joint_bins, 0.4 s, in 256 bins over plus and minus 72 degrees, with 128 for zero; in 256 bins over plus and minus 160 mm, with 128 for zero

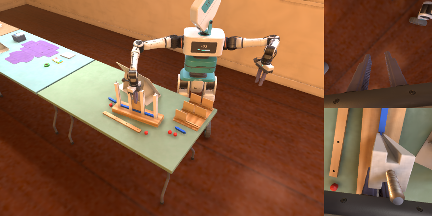R joints 95 70 -111 75 97 -75 -65, 464 -526 150, 0 1 -100, -93 37 0, 5. L joints 129 67 -114 97 106 -101 141, 429 400 363, 0 0 -100, -92 -39 0, 32. Torso joints 397. Base. Camera 1855 -226 1334, -75 -5 -66, -7 100 1

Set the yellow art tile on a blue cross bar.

128 128 128 128 128 128 128 59 128 128 128 128 128 128 128 63 128 128 128 128
